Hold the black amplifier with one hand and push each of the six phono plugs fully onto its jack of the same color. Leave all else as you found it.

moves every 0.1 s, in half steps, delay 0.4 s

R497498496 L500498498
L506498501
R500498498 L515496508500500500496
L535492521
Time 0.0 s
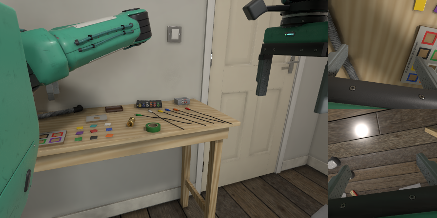C518 R557527334500600499466500594110e559501245 L387553443500600499534499406110e476487419

L556490534500500500495
L571488542
L578488547502500500496
L582488550
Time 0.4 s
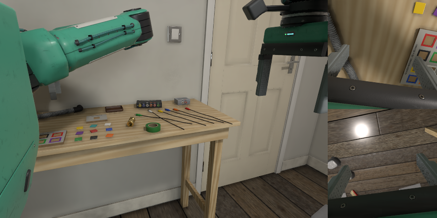C518 R556527334500600499466501594110e559501245 L389553444500600499534499406106e477487418

L582488550500500498496
L582486550
L580486549502502500497
L578488547
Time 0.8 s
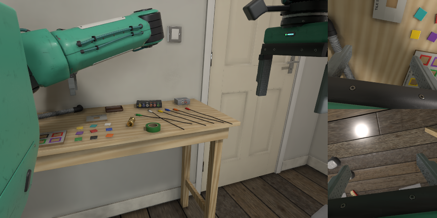C518 R557528335500600499466501594110e559501246 L405551454499600500534500406098e486488412

L576488545
L558490536
L538492523
L518494511
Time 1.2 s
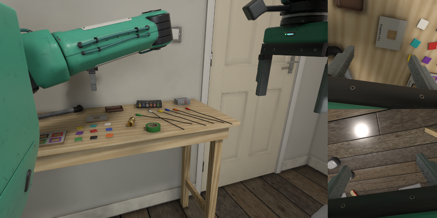C518 R557527335500600499466501594110e559501246 L423549466499600500533500406091e493490405

L507496503
hold
hold
hold
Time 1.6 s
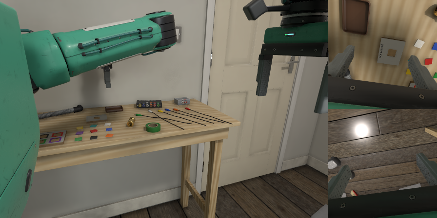C518 R557527335500600499466501594110e559501246 L435547473499600500533500406091e496491403

hold
L497496496
L495494495
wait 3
L506500501500512500500
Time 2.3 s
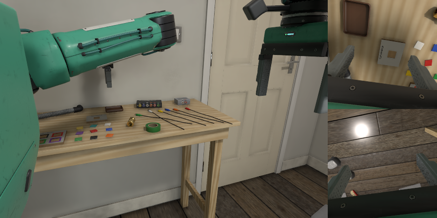C518 R557527334500600499466501594110e559501246 L435547474500600500533500406091e496491403

L517504506500530500500
L534508513500554500500
L549512517500576500500
L556514520500588500500
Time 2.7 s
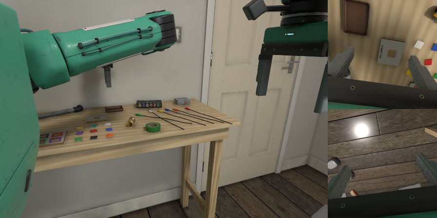C518 R557527335500600499466501594110e559501246 L435547473500600500532500405091e496491403

L558516522500592500500
L558516524500594500500
L558516524500594500500
L558514524500594498500
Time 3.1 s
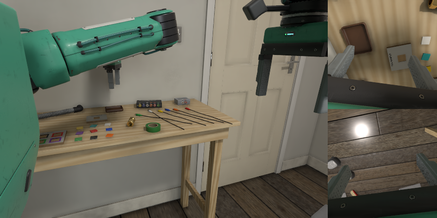C518 R557527335500600499466501594110e559501246 L443549477500600500487500401091e497490401

L558514524500596498500
L556516524502596500500
L556516526502596500500e495500507
L553516528500594500500
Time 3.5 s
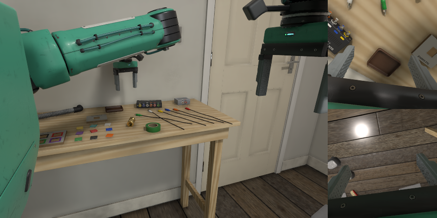C518 R557527335500600499466501594110e559501246 L456554483499600500425499433091e498490399

L547518533500594498500
L542520538500594498500
L540520540500594500500
L537520543500594500500
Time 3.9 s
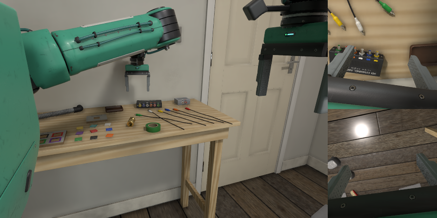C518 R557528334500600499466501594110e559501246 L469558489499600500400499500091e497490400

L535522543500594498500
L533520544502592498500
L531518542502584498500
L523514531500562498500
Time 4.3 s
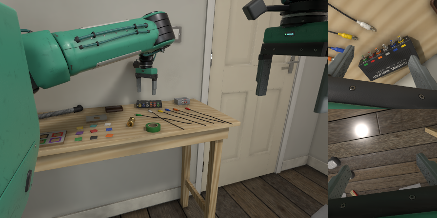C518 R557527335500600499466501594110e559501246 L479562498499600499424500565091e493492405

L513508518500540500500
L507500505502518500500
hold
L497496496500500498500
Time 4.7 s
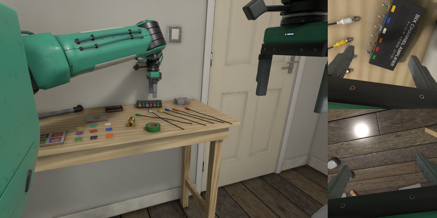C518 R557527334500600499466501594110e559501246 L486567508499600500480500598091e486497414

hold
hold
L491504497
L481512495502500500500
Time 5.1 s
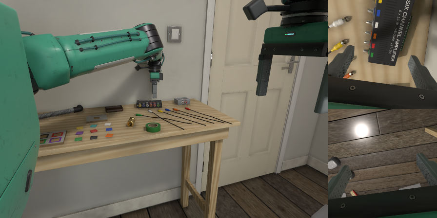C518 R557527334500600499466501594110e559501245 L487568509499600500492500600091e484499416

L465526495
L457536496
L467540497500500498500
L485536496
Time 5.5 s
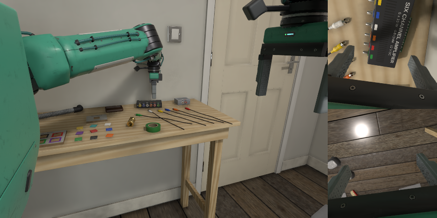C518 R557527335500600499466501594110e559501246 L486569509500600500492500600091e484499417

L495520497
hold
hold
L499496496500500500460
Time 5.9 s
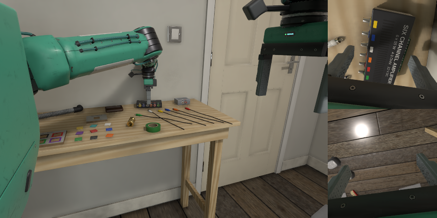C518 R556527335500600499466501594110e559501245 L479578509501600500492500600091e484501417

L500496498500500500460
L500496498500500500460
L499496496502500500490
L499496496502502500490
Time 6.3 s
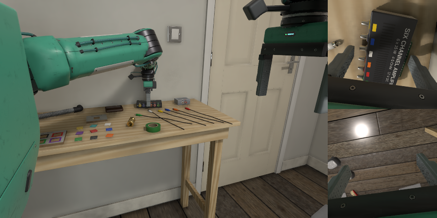C518 R557527334500600499466501594110e559501245 L479579509501600500492500600091e483503418

L500496498500502500490
hold
hold
hold
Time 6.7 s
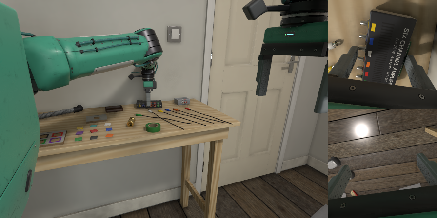C518 R557527335500600499466501594110e559501245 L479579509501600501492499600079e484503417

hold
L499498496502500500510
L499498496502500500505
hold
L498496498
L498494498
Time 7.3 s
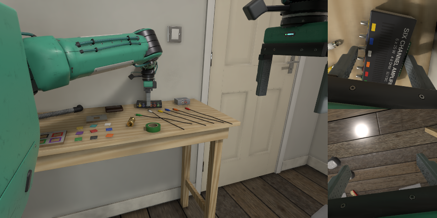C518 R557527334500600499466501594110e559501245 L479579509501600500493500600079e483503418

L498492498
L497490496
hold
hold
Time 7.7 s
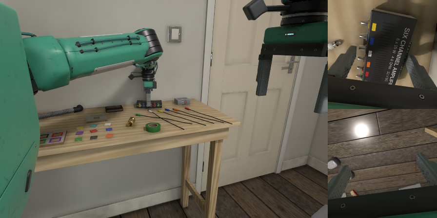C518 R557527335500600499466501594110e559501246 L479579509501600501493499600084e484503417

L500498498500500500460
L500498498500500500460
L498498498500500500460
L497498496500500500460
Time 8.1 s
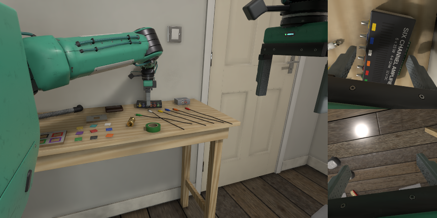C518 R557527334500600499466501594110e559501246 L479578509501600501493499600084e484502417

L497498496500500500490
L499498496500500500490
L499498496500500500490
hold
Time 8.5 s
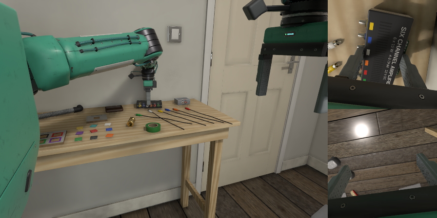C518 R557527334500600499466501594110e559501246 L479578509501600500493500600059e484502417

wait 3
R489506506503504506500e499494504 L499486490500496500500
R478514515506510513500e498490502 L499472478500494500500
R460528532510518527500e498496510 L502448461502488500500
R444540547514526538500e499524520 L504430443500482500500
R436546558515530544500 L505440426500466500500
R433550565515532548500 L504462419500450500500
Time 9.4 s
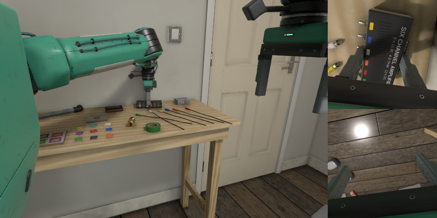C518 R556528335498600500467499595110e559501245 L479578508501600500492500600059e484502417

R429552567518534550500 L505480410500440502500
R429550567518534550500 L506490406498434500500
R431548565517532548500 L506494402498434500500
R433546567517534548497 L506496402498434500500
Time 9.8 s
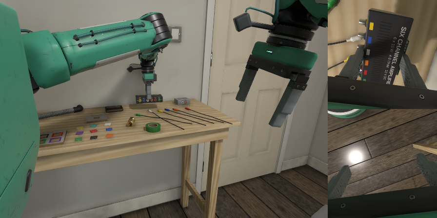C518 R545536345474596511486486598110e559505248 L480567497501600501476499597059e493491406

R433546569518534550500 L506496402500434500500
R435544568519534548500 L506496404500434500500
R437544568519534548500 L506496404498434500500
R437546566517534548500 L504496402498434500500
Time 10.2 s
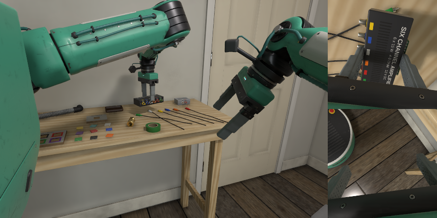C518 R531547360447579531518475595110e558524252 L481565478500600501435500576059e504487389

R439546566518534550500 L504496402498432500500e525504413
R444540561517532546500 L504496408498438502500e517498423
R465524538510520529500 L504496443500462500500e499470456
R488506512 L501496480500486500500e481440495
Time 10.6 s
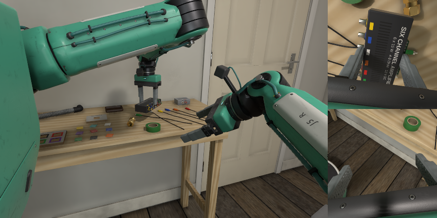C518 R517557375434552554550476584107e552547254 L483565457500600501407500536059e512487371

Le468424517
L498496500e463424522
Le459428524
Le457432525
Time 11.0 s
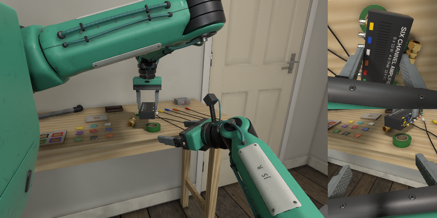C518 R507565387435525571571488569107e541567256 L484565440500600501400500495059e515484356

Le454436527
L498496498e452440529
R498498498500502500497 L497496496e450446532
R484510517506510513500 L500494470500480500500e473464496
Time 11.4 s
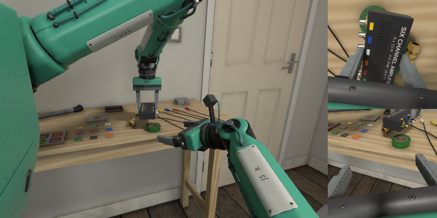C518 R507566388435525572572488569107e541567256 L484565440499600500400499494059e507468360

R465526538510520529500 L504494431500454500500e508490446
R464528540511522531500 L506494408500440500500e526506417
R474520528509516523500 L506496408500440500500e520506418
R486512514506510513500 L503498429500452500500e509500440
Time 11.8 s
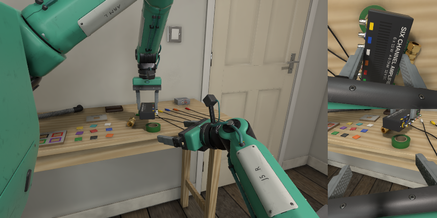C518 R507566388435525572572488568107e541567256 L484565440500600500400500494059e496454366

R493502505 L501498453500470500500e504502461
L500496476498484500500
hold
hold
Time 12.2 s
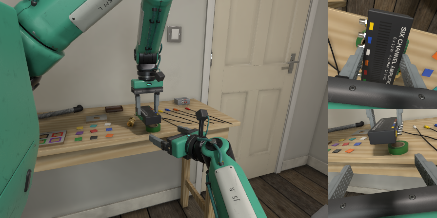C518 R500571396442507581581498558104e530579258 L485565423500600500410500456059e499452351

hold
hold
hold
hold
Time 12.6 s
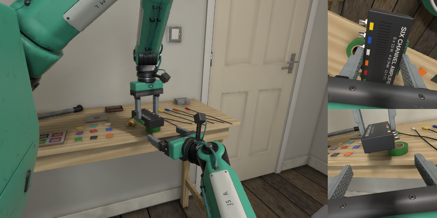C518 R500571397444505583583500556104e528581259 L485565417499600499418499443059e499452346

R499496494
hold
R497496496
L500496498
hold
R498498500
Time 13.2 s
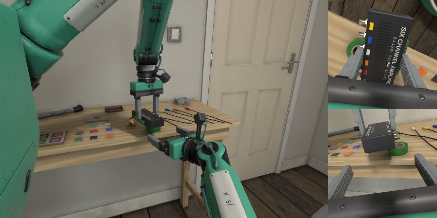C518 R500571396444505583583500556104e528581258 L485565417499600499418499443059e499452346

R491498509 L499496496
R481500521
R468502541498500500500
R456504559
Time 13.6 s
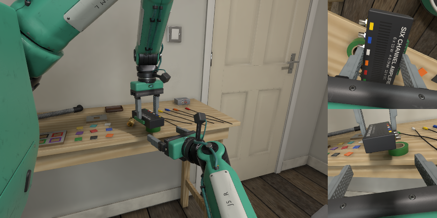C518 R500571396444505583583500556104e528581258 L486565417499600499418499443059e499452346

R451504566
R455504561
R466502544
R480500525
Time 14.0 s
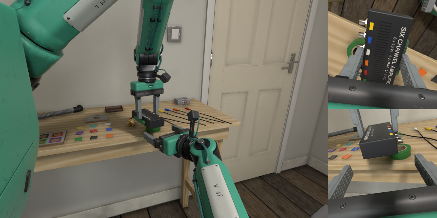C518 R495572403444506582582500557104e526580264 L486565417499600499418499443059e499452345

R491498509
hold
R500498498
hold
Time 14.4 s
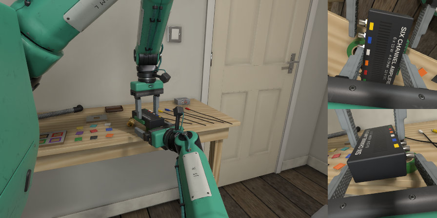C518 R486573415443506582582501557104e518578276 L486565417499600499418499443059e499452345

Re506492501
Re518482501
Re526474500
Re529472502
R500496498500500500496e527470502
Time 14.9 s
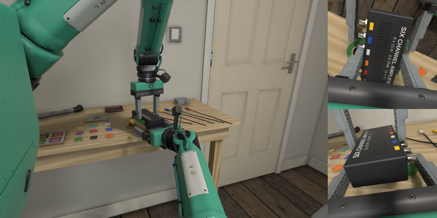C518 R486573416444506582583501556104e517578278 L486565417499600499418499443059e499452345

R496492503e515476508
R491488507e502484514
R491488505500498500500e496492513
R494492501e497498507
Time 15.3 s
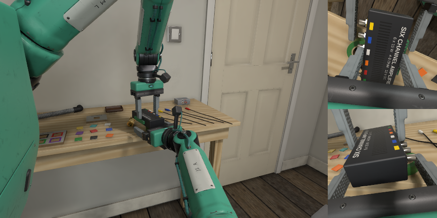C518 R486573416444506582583501556104e522573278 L486565417499600499418499443059e499452345

Re498500502
R499498496500500500460
R499498496500500500460
R498498498500500500460
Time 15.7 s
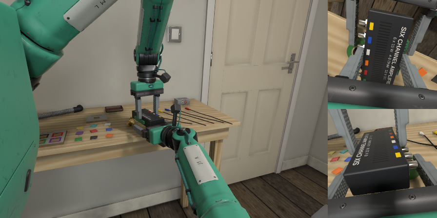C518 R484572418443506582582501557100e524569279 L486565417499600499418499443059e499452345

R498496498500500500460
R500496498500500500490
R500496498500500500490
R500496498500500500490
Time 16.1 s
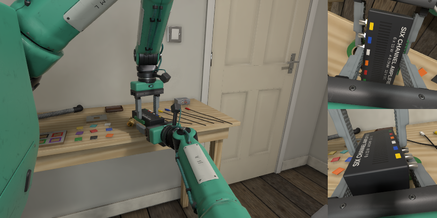C518 R485572418443506582582501557066e524569279 L486565417499600499418499443059e499452345

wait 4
L497498496500500500515
hold
hold
L500498498
L500496498
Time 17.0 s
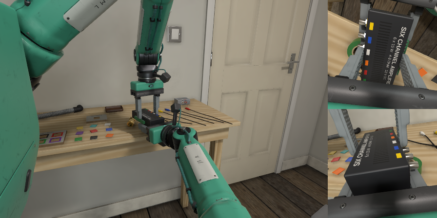C518 R484572418443506582582501557060e524568280 L486565417500600499418499443059e499452345

L500488498
L498476502502500500496
L500464514502498500500
L503462534500496500489
L510482565500492500500
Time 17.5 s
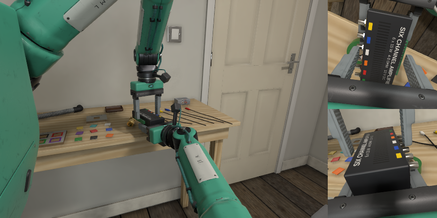C518 R485572418443507582582501557060e524568280 L486565417500600499418499443074e499452345

L514502591500490500490
L513510599500488500500e509532590
L513508597502488500489e505534586
L513506597502488500500e504540582
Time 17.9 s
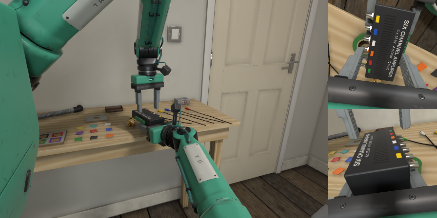C518 R484571418443506582582501557060e524568280 L486559421500600500418500442059e498451345

L515508597502488500488
L515512599502488500500
L515516597502488498500
L514526593502490498500
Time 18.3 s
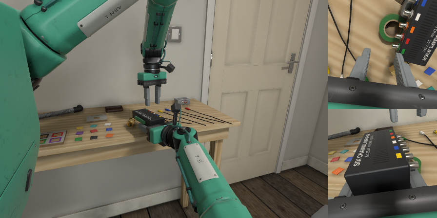C518 R485572418443507582582501557060e525568280 L489560442499600499424499435038e500457362

L511534589502492500500
L512542581502492500500
L510542567502494498497
L507532545502496498500
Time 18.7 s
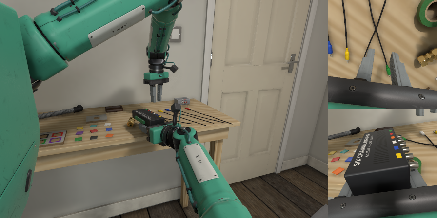C518 R485572418443507582582501557060e525568279 L493563464499600499430499429026e500467380

R497496496 L504518526
L503506508
Le495504509
hold
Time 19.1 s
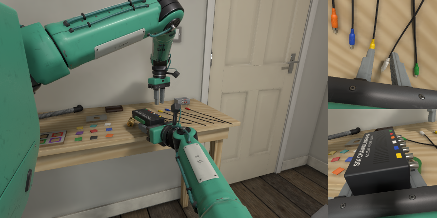C518 R485572418443507582582501557060e525568279 L495572482499600500434499425026e497481395

L498496498
hold
hold
L499502496
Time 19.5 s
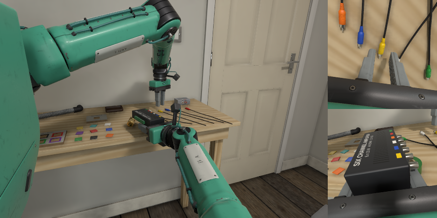C518 R484572418443506582582501557060e525568279 L496575486500600500435500424023e496484399

L503510493500500500497
L507524491500502500500
L509534491500504500500
L505536491
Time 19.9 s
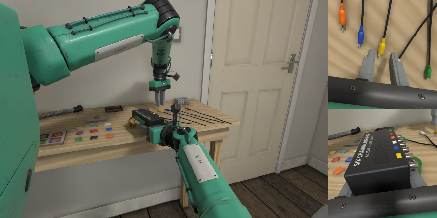C518 R484572418443506582582501557060e525568279 L496575486500600500435500424023e496483399

L501530496502502500500
L497516496
hold
L497504496500500500480
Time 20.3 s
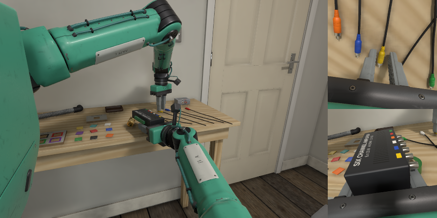C518 R484572418443507582582501557060e525568279 L497582485500600500433500425020e497486399

hold
L500504498
hold
hold
